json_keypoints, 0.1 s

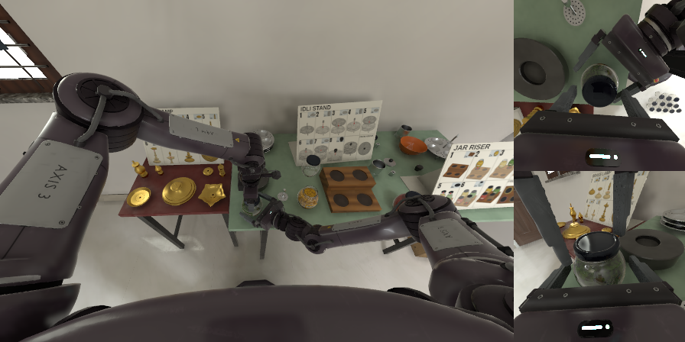R 468 0 831, 62 73 -27, 76 -65 0, 110. L 468 -1 886, 0 0 -100, -100 6 0, 84. Base. Head -3 52. Camera 132 -5 1485, 62 -3 -79, -5 -100 0
{"right": {"points": [393.2, -87.7, 864.2, 418.6, 42.3, 831.5, 517.4, -42.1, 831.0]}, "left": {"points": [467.8, -0.8, 1006.4, 415.6, 1.9, 886.4, 519.5, -3.9, 886.3]}, "base": [0.0, 0.0, 0.000], "head": [-0.049, 0.899]}

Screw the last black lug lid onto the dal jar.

{"right": {"points": [390.2, -91.3, 869.3, 415.5, 38.8, 836.8, 514.4, -45.5, 836.2]}, "left": {"points": [468.0, -0.4, 1011.6, 415.8, 2.1, 891.7, 519.7, -3.6, 891.5]}, "base": [0.0, 0.1, 0.000]}
